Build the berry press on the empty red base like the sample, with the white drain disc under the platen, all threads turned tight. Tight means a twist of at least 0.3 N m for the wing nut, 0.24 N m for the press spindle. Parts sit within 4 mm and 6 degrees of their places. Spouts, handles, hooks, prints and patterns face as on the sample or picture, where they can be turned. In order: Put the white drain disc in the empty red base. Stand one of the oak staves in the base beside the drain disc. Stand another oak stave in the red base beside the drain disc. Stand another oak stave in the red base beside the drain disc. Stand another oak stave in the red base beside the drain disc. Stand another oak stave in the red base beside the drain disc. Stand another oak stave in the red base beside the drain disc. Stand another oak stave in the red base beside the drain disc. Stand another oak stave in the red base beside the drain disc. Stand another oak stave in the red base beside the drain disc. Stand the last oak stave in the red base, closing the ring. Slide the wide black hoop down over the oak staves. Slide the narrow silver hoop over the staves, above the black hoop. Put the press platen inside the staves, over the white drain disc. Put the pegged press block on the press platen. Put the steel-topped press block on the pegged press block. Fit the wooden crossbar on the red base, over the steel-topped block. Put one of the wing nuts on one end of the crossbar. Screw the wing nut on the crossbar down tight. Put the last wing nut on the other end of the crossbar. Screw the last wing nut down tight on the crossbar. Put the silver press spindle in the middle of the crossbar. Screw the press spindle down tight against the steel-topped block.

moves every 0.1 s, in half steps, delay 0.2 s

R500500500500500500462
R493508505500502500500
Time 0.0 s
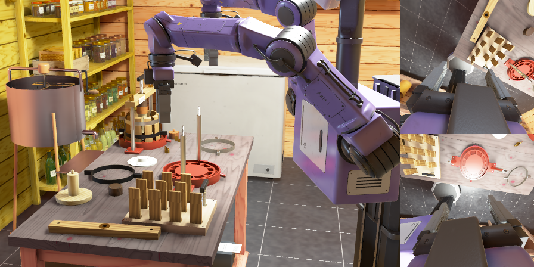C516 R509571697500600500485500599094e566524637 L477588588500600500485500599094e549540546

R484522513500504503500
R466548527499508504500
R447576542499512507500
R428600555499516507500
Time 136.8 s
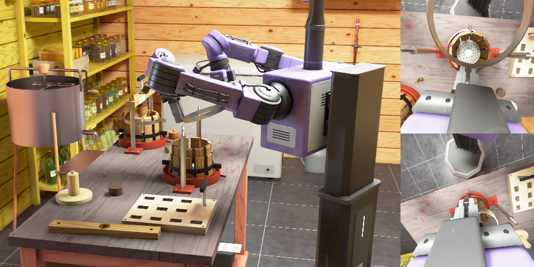C516 R522612703517598494469500405012e566579768 L482626716528596491470500405011e476571637

R465622515507486533500e514640508 L454562497507486533500e496524482
R474608510504490524500e518616504 L470564496504490524500e494528488
R485584506504494514500e517584501 L483556499
R495550503 L494538498501498506500
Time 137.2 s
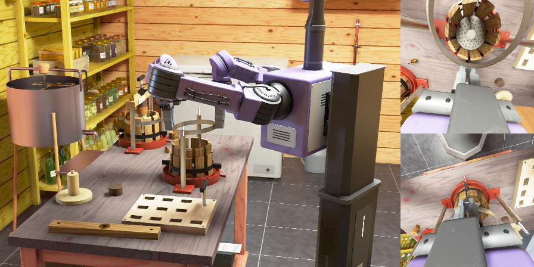C516 R516630706495600500478499402012e566599771 L472634715506600499479500402011e475575632

hold
hold
R500502500 L501498498498500499500
hold
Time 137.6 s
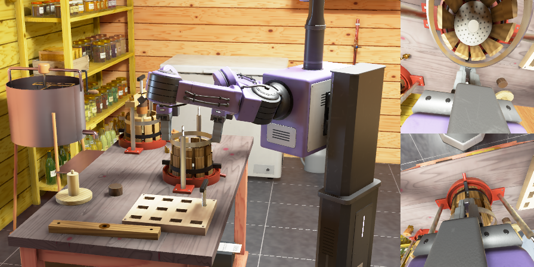C516 R514641706488599502481499402012e568610770 L470642715499600500481500402011e475578632

L502498501
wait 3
R503504500502498501500 L503498500502500501500
R503508500503498502500 L504498498503498502500
R503512500 L504502498
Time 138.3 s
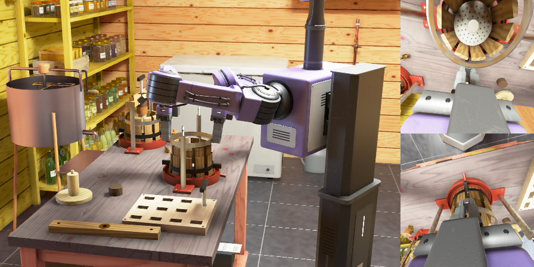C516 R514641706488599502480499402012e568610770 L470642715499600500481500402011e475578632

R503512500 L504506498
R500514500 L503510500
R500514500 L500512500500500497500
hold
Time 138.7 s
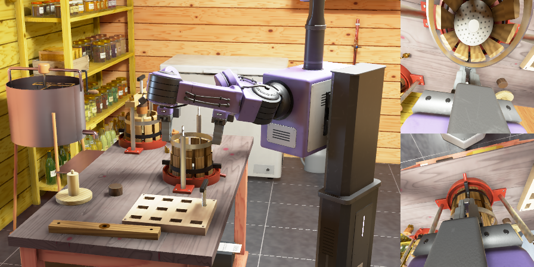C516 R515643706486599503481501402012e569611771 L470643715497600501481501402011e475578631

hold
L503498500
hold
hold
hold
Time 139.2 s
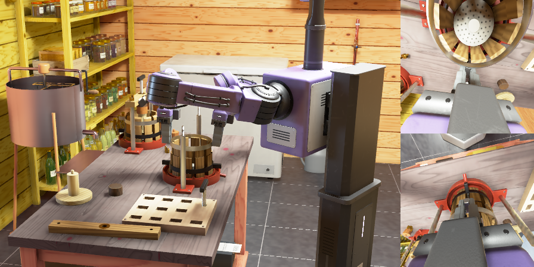C516 R514644706486599503481501402012e569612770 L470645715498600501481501402011e475579631

hold
L503496500
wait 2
R500520500 L503514500
R500538500 L503532500
R500544500e509534495 L503540500
R500536500e508530493 L503532500
R500520500
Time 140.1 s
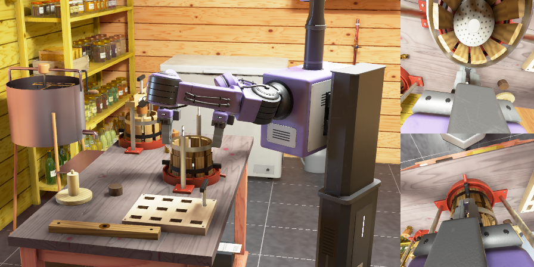C516 R514646706486599503481500402012e570614770 L470646715497600502481501402011e475579631

L503506500
hold
L503498500
hold
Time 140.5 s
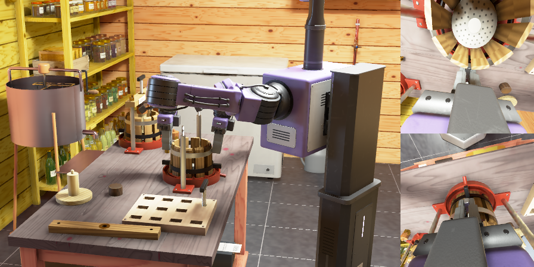C516 R514651706486599503481501402012e571617770 L470651715497600501481501402011e474581632

hold
R500498500500500500500
hold
hold
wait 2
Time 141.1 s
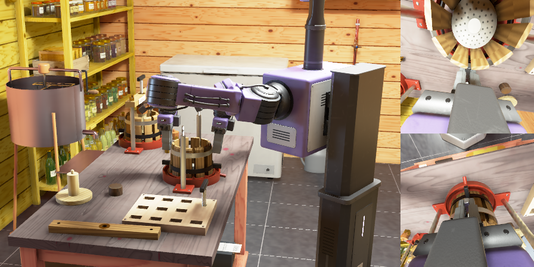C516 R514651706486599503481501402012e571617770 L470651715498600501481501402011e474581632

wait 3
R500500500500500500516 L503498500501500498516
hold
hold
L500500500
R500496500 L500496500
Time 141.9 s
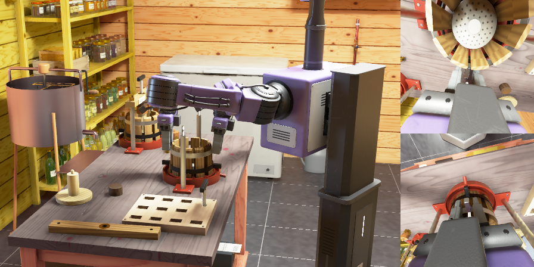C516 R514651706487599503481501402028e570617770 L471650715498600502481502402027e474581631

R502480501498500499500 L500480500
R502456504 L492462494
R508420512e489438517 L465454473500502500500
R520390526501500498500e495412532 L433458447497504500533
R538374548500500497500e513400554 L401472422498508499500
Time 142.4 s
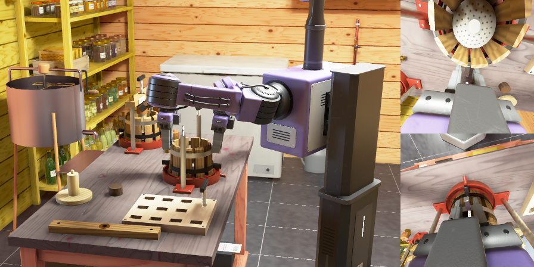C516 R514648706487599503481500402028e570615770 L470648715499600502481502402027e474580631

R555372572499500494500e534396570 L382488407498508499500
R572386593e560406588 L373498402498510499500
R585398608499500492500e582418593 L372502401497508500500
R593414617e601434595 L371502398497510500500
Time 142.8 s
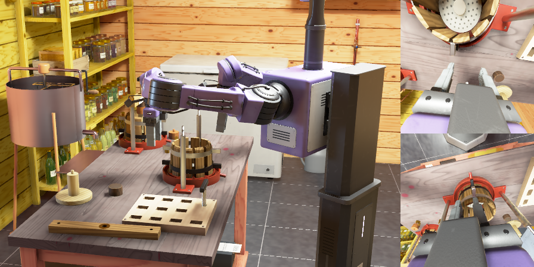C516 R519630713488599503481500402028e571601778 L457642704499600502478501403060e476581622

R598424624499500492500e616444589 L371502398499510502500
R599432627499500492500e629450582 L370504397500510500500
R599436627499500492500e638454571 L370504397499508502500
R600436628499500492500e651446558 L369504399497508500500
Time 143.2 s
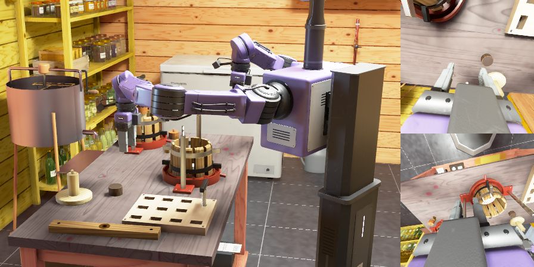C516 R535613733491600502481500402028e591587796 L433643686500600501472501404060e479585615

R600436628499500492500e655448543 L373504399497508500500
R600436628500500490500e661444528 L379508404499510502500
R599438627499500492500e659450511 L393516416499508502500
R595442621499500492500e652456498 L420526440
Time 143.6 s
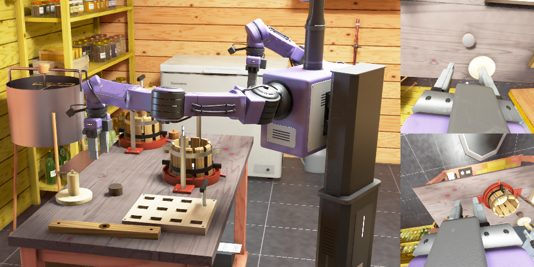C516 R551603754494600501481500402028e616580804 L412644670501600500467501405060e477586618

R588452611498500493500e638464487 L449530462499504502500
R570474589e606478485 L475524483
R550494563499500494500
R527504534
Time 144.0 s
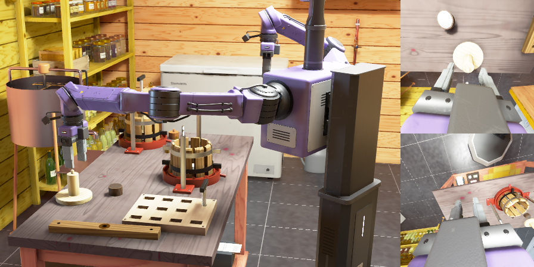C516 R565594770498600500481500402028e634574804 L400647660501600500464501407060e475587623

R512506514
hold
hold
hold
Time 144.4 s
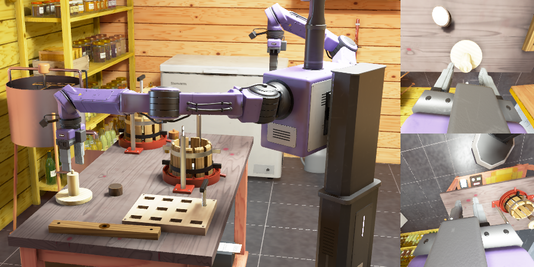C516 R571594778500600500481500402028e644573803 L399648659500600500464500407060e475587624

L500500503
L495510506
L493524509
L491544508500498500500
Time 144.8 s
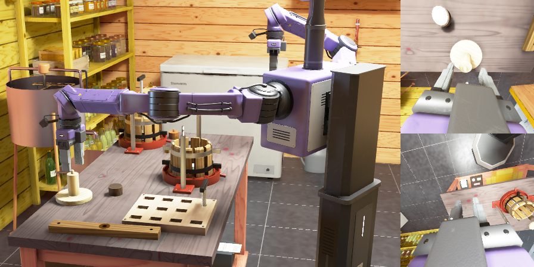C516 R571594778500600500481500402028e644573803 L399648659500600500464500407060e475587624

L495558506
L499558502
L500548500
L501530498
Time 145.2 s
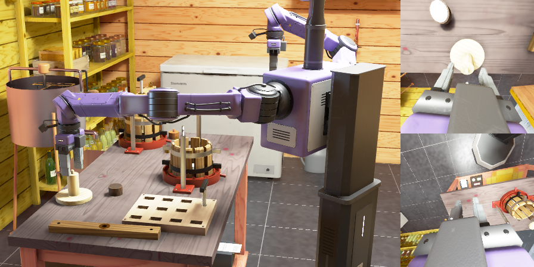C516 R571594778500600500481500402028e644573803 L398655661500600500465500407060e474590628

hold
hold
L500500500
hold
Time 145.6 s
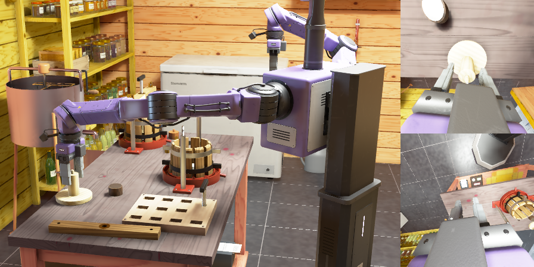C516 R571594778500600500481500402028e644573803 L398661661500600500465500406060e474591628

L500500500500500500460
L500500500500500500460
L500500500500500500460
L500500500500500500465
hold
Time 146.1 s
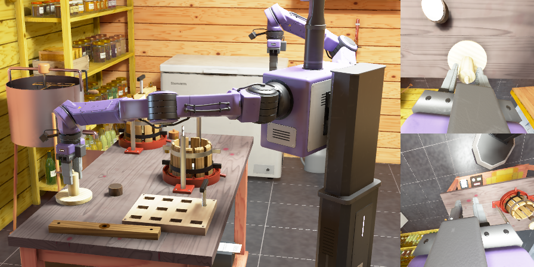C516 R571594778500600500481500402028e644573803 L398661661500600500465500406035e474591628

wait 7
L498502499
hold
hold
hold
L500482500
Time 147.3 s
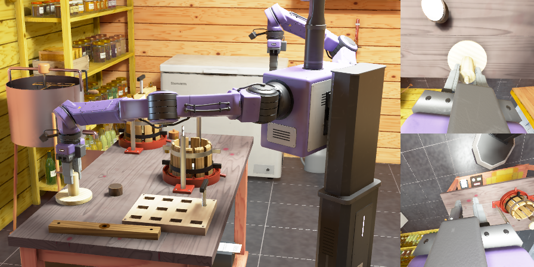C516 R571594778500600500481500402028e644573803 L398661661500600500465500406035e474591628

L503460502
L515422510
L532394518e514468460
L559378532
L583378543
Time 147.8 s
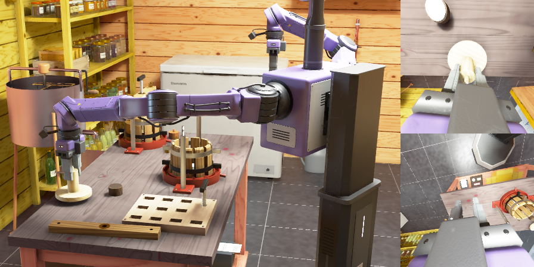C516 R571594778500600500481500402028e644574803 L398656661500600500465500406035e474589627

L608394557
L624414565
L637438572
L644454576
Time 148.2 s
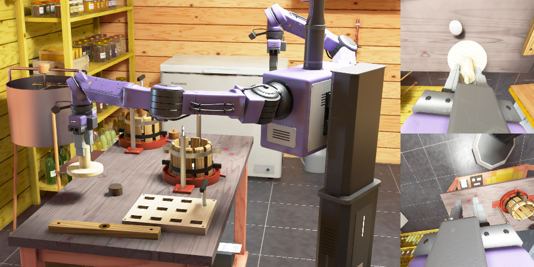C516 R571594778500600500481500402028e644573803 L409637667499600500465500406035e478584617

L646468577
L648476577
L649482579e500492503
L652484579e497490510
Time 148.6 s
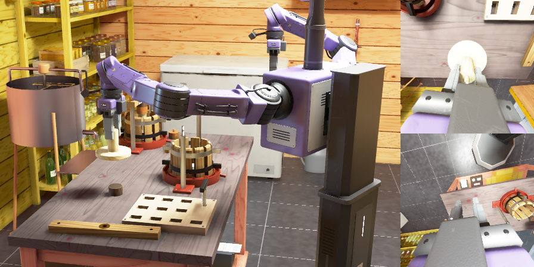C516 R571594778500600500481500402028e644573803 L432628679499600500465500406035e481582611

L650484581
L652484579
L650484578
L650488578
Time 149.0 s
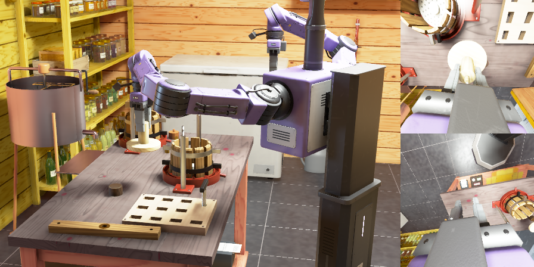C516 R571594778500600500481500402028e643574803 L456625691499600500465500406035e481580612

L643492575
L630500567e488460570
L597512551e488478557
L564524532
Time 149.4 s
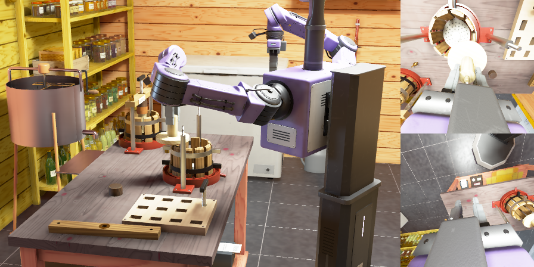C516 R571594778500600500481500402028e643574803 L479623704499600500465500406035e479573620

L532522518
hold
L504504501
hold
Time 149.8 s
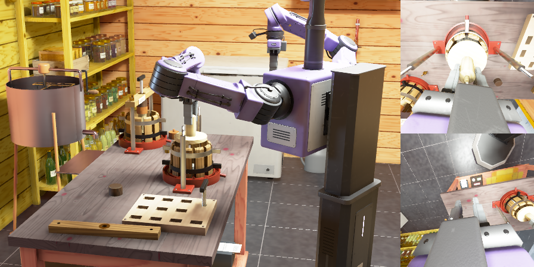C516 R571594779500600500481500402028e644573803 L492626710500600500465500406035e477570628

hold
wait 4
L500506500
L499512502500500503500
L497516500
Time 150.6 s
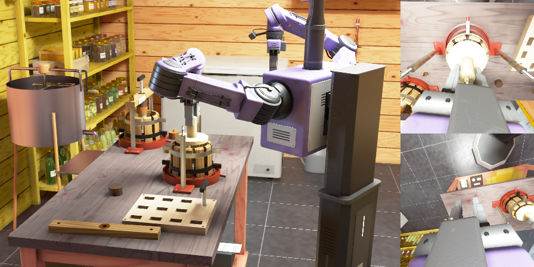C516 R571594778500600500481500402028e644574803 L493627711500600500465500406035e477571628

L498516499
hold
L501506498
hold
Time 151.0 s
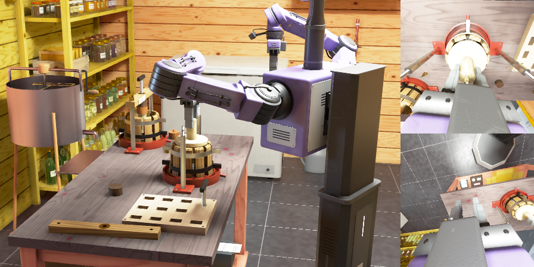C516 R571594778500600500481500402028e644574803 L492629711499600500465500406035e477571628

hold
hold
L500514500
L500530500
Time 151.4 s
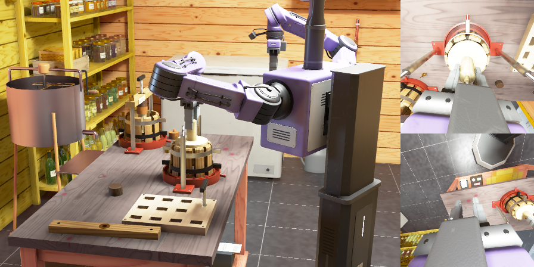C516 R571594778500600500481500402028e644574803 L492630711499600500465500406035e477572628

L500548500
L500558500
L500562500
L500562500
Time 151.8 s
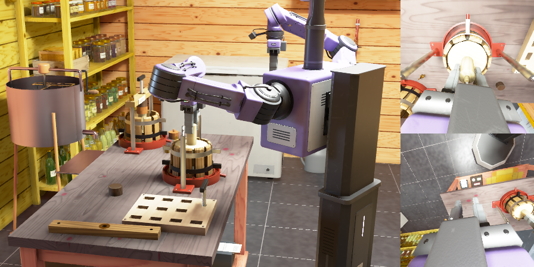C516 R571594778500600500481500402028e644574803 L492635711499600500465500406035e476573628

L500558500
L500550500e493526502
L501538498
L500524500
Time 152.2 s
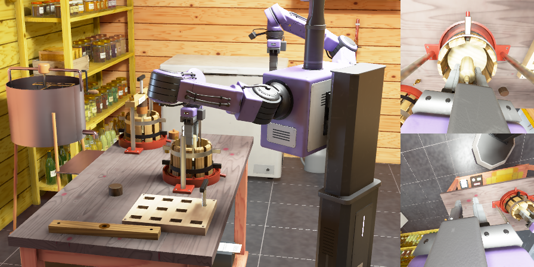C516 R571594778500600500481500402028e644574803 L492645711499600500465500406035e475576630

L500512500
hold
hold
R504510518500512500540 L500500500500500500517
